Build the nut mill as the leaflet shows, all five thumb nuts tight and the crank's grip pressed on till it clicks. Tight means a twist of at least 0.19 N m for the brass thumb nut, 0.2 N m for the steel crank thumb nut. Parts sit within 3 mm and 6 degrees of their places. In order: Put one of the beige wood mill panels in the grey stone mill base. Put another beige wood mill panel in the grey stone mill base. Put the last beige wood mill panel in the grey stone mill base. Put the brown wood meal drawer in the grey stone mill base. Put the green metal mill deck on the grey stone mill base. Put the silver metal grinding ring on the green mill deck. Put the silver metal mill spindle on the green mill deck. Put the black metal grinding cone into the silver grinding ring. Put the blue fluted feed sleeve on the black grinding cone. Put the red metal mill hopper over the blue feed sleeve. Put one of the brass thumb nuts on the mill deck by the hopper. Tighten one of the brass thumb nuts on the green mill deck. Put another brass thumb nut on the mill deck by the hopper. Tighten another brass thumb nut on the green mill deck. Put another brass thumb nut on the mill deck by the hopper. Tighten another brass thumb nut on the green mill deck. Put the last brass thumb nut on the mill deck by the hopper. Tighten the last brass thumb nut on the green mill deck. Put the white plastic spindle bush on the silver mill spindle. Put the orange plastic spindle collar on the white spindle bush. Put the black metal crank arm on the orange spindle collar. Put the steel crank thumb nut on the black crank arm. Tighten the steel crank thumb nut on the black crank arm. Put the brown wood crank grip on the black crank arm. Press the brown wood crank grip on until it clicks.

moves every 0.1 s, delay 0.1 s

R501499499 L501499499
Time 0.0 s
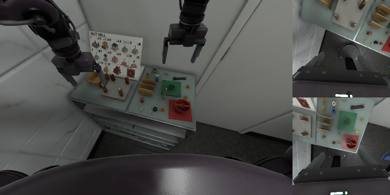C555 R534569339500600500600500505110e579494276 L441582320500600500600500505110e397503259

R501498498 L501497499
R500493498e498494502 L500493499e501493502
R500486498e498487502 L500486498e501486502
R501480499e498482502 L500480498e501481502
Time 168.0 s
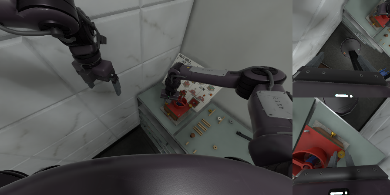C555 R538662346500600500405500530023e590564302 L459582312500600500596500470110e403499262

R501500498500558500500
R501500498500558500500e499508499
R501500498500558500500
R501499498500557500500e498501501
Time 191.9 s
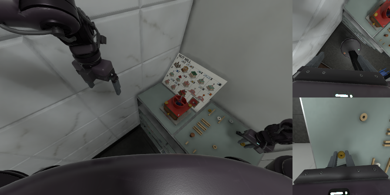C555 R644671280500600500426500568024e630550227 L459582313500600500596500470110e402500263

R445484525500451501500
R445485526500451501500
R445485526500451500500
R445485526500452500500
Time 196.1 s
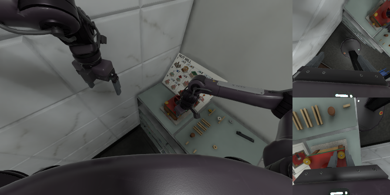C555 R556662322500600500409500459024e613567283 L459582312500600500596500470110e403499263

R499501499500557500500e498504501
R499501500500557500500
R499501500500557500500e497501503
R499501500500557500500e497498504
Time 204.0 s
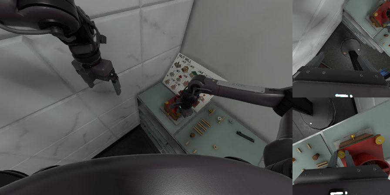C555 R556662323500600500476500597024e613565284 L459582312500600500596500470110e403499263

R501499499500558499500
R501499499500558499500e498504501
R501500499500557500500
R501500499500557500500
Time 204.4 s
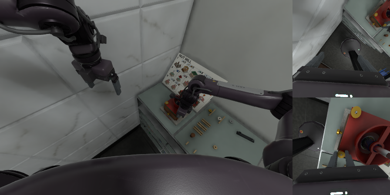C555 R556662323500600500559500581024e613568283 L459582312500600500596500470110e403499262

R501499498500557500500
R501499498500557500500
R501499498500558500500e498503501
R501499498500554500510
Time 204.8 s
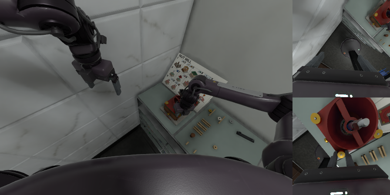C555 R556662322500600500600500507024e613571281 L459582312500600500596500470110e403499262

R500499498500533500500
hold
R500499498500501500500
hold
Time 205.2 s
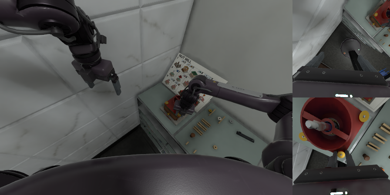C555 R556662322500600500594500467033e613571281 L459582312500600500596500470110e402499262

hold
R499500499500496500500
R499500500500476500500
R500499499500454500500
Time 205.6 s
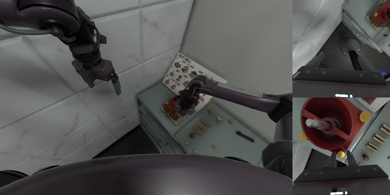C555 R556662322500600500596500474034e613571281 L459582312500600500596500470110e402499263

R500499499500444500500
R499499499500443500500e498493505
R499499499500443500500
R500499499500443500500
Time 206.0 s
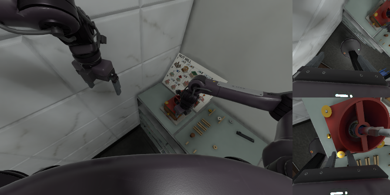C555 R556662323500600500585500553034e613569282 L459582312500600500596500470110e402499263

R500499499500443500500
R500499499500443500500e497494505
R499499499500443500500
R499499499501443500500
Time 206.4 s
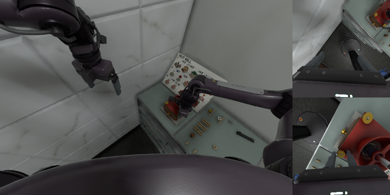C555 R556662323500600499514501599034e613567283 L459582312500600500596500470110e402499263

R500500498501442500500
R500499499500443500500e497493505
R500499499500443500500
R499499499500443500500
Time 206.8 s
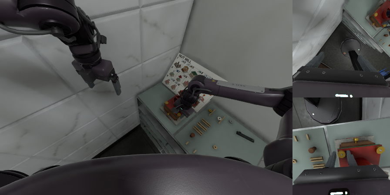C555 R556662323500600500433500575034e612565284 L459582312500600500596500470110e402499263

R499499499500443500500
R499499499500443500500e497492505
R500499498500443500500
R500499499500442500500
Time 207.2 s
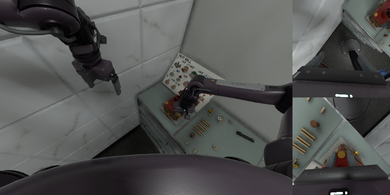C555 R556662322500600500400500497034e612562286 L459582312500600500596500470110e402499263

R499499499500442500500
R499499499500443500500e498492504
R500499499500443500500
R500499499500443500500
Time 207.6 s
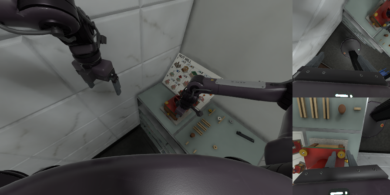C555 R556662322500600500438500422034e611559287 L459582312500600500596500470110e402499263

R500500499500443500500e496490505
R499499499500443501500
R499499499500443500500
R500499499500447500466
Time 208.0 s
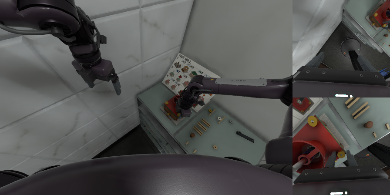C555 R556662322500600500520500402034e610555288 L459582312500600500596500470110e403499263

R500499499500467500500
R500500498500488500500
hold
hold
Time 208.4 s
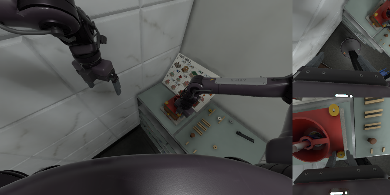C555 R556662322500600500557500418025e609553289 L459582312500600500596500470110e403499263

hold
hold
hold
R500499499500524500500
R500499499500549500500
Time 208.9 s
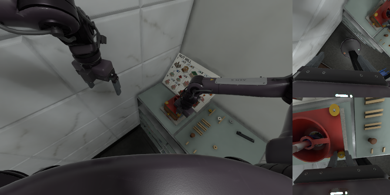C555 R556662322500600500553500415024e609553289 L459582312500600500596500470110e403499262

R500499499500557500500e501507499
R500499499500557500500
R500499499500557500500
R500499499500557500500
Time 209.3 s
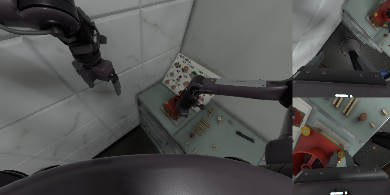C555 R556662322500600500471500404024e611557287 L459582312500600500596500470110e403499263

R500499499500557500500e499507500
R500499499500558500500
R500499499500558500500
R500499499500557500500
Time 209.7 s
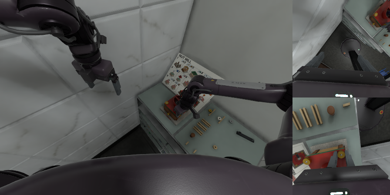C555 R556662322500600500408500461024e611560286 L459582312500600500596500470110e403499263

R500499499500557500500e499505500
R500499499500557500500
R501499499500557500500
R501499499500557500500
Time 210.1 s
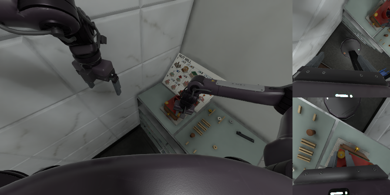C555 R556662322500600500411500545024e612563285 L459582312500600500596500470110e403499263

R501499499500557500500e500505499
R501499499500558500500
R501499499500558500500
R501499499500557499500
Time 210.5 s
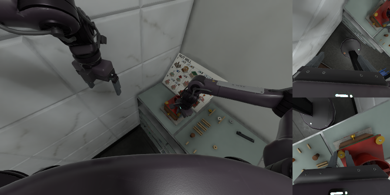C555 R556662322500600500477500597024e613566284 L459582312500600500596500470110e403499263

R501499499500557499500e498505501
R501499499500557500500
R501499499500557500500
R501499498500557500500e499503500
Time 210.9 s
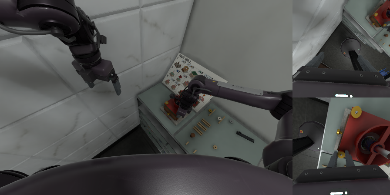C555 R556662323500600500559500581024e613568283 L459582312500600500596500470110e403499262

R501499498500557500500
R501499498500558500500
R501499498500558500500
R501499498500553500510
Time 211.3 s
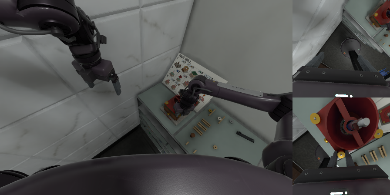C555 R556662322500600500600500506024e613570282 L459582312500600500596500470110e403499262

R500499498500533500500
hold
hold
R500499499500496500500
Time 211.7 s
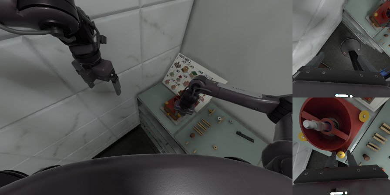C555 R556662322500600500594500467034e613572281 L459582312500600500596500470110e402499262

R499499499500477500500e498496504
R499499499500456500500
R499499499500446500500
R499499499500445500500
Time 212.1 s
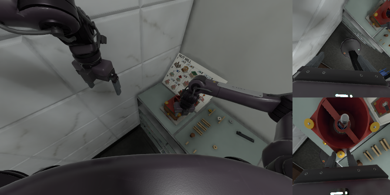C555 R556662322500600500599500511034e613571282 L459582312500600500596500470110e403499263

R499499499500445500500e498493505
R500500499500445500500
R500499499500445500500
R499499499500445500500
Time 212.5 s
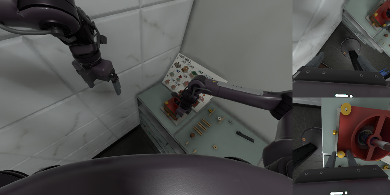C555 R556662323500600500559500581034e613568283 L459582312500600500596500470110e402499263

R499499499501445500500
R500500499501445500500e498493504
R500499499500445500500
R500499499500445500500
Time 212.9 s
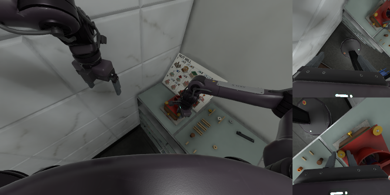C555 R556662323500600500479500598034e613566284 L459582312500600500596500470110e402499263

R500499498500444500500
R500499499500445500500
R499499499500445500500e498491505
R499499499501445500500
